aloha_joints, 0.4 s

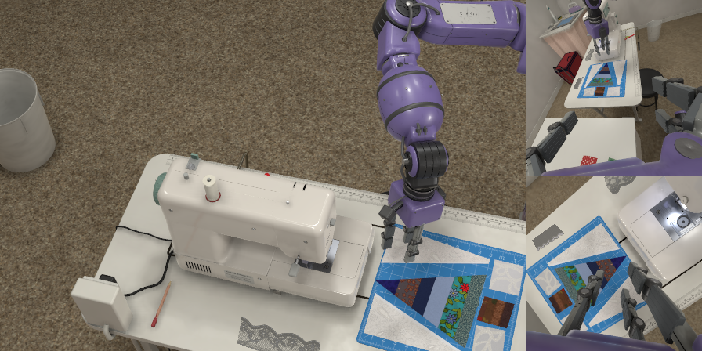R joints -24 117 57 98 96 -71 -101, 614 -418 859, 23 -9 -97, -75 -64 -13, 40. L joints 78 75 -2 141 -78 70 2, 452 28 1012, 24 -76 -60, -97 -21 -12, 128. Torso joints 247. Camera 1544 -295 2432, -53 -24 -81, -29 95 -10
[1.360, 1.303, -0.041, 2.453, -1.355, 1.222, 0.035, 1.00, -0.413, 2.046, 1.003, 1.716, 1.675, -1.231, -1.767, 0.31, 0.247]

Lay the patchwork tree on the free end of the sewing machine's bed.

[1.357, 1.303, -0.038, 2.453, -1.354, 1.221, 0.033, 1.00, -0.674, 2.321, 1.001, 1.364, 1.975, -1.160, -1.968, 0.31, 0.247]
